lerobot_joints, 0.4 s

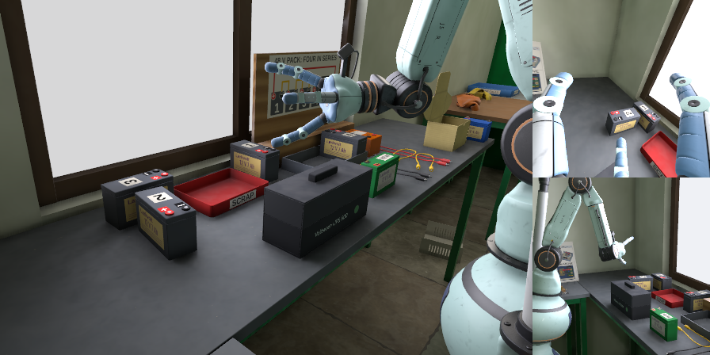R joints 12 10 146 107 83 -59, 366 164 309, 49 87 -7, 83 -49 -28, 142, tips 0 -82 147, 71 41 147, -71 41 147. Torso joints 247. Base. Camera -140 639 438, 69 -62 -37, -65 -76 4
{"j1.pos": 11.5, "j2.pos": 9.9, "j3.pos": 146.4, "j4.pos": 106.8, "j5.pos": 83.3, "j6.pos": -59.3, "grip.pos": 100, "thumb_x.pos": 0.0, "thumb_y.pos": -81.8, "thumb_z.pos": 146.7, "index_x.pos": 70.7, "index_y.pos": 40.8, "index_z.pos": 146.7, "middle_x.pos": -70.7, "middle_y.pos": 40.8, "middle_z.pos": 146.7, "t1.pos": 246.8, "forward.pos": 0.0, "left.pos": 0.0, "turn_left.pos": 0.0}

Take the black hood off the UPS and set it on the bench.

{"j1.pos": 12.6, "j2.pos": 1.1, "j3.pos": 141.7, "j4.pos": 94.4, "j5.pos": 68.6, "j6.pos": -55.0, "grip.pos": 87, "thumb_x.pos": 0.0, "thumb_y.pos": -69.8, "thumb_z.pos": 146.7, "index_x.pos": 60.7, "index_y.pos": 34.7, "index_z.pos": 146.7, "middle_x.pos": -60.7, "middle_y.pos": 34.8, "middle_z.pos": 146.7, "t1.pos": 246.8, "forward.pos": -0.1, "left.pos": 0.1, "turn_left.pos": 0.0}
